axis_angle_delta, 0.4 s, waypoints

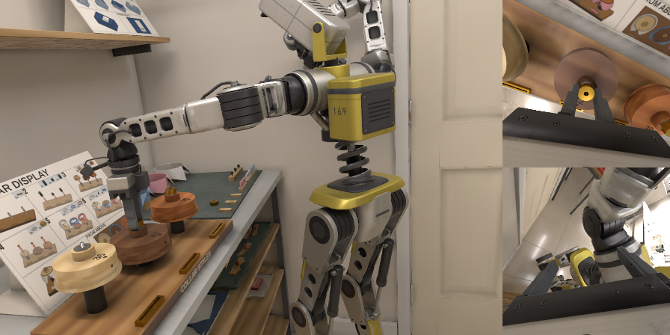R 176 -161 393, -72 -24 -64, -69 19 70, 110. L 79 632 140, 0 0 -100, 76 -65 0, 27. Base. Camera -804 872 467, 81 -53 -26, -57 -82 -11

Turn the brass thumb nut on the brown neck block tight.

left rotation: -0.01 0.00 -1.00 2.3; gripper: 3.8
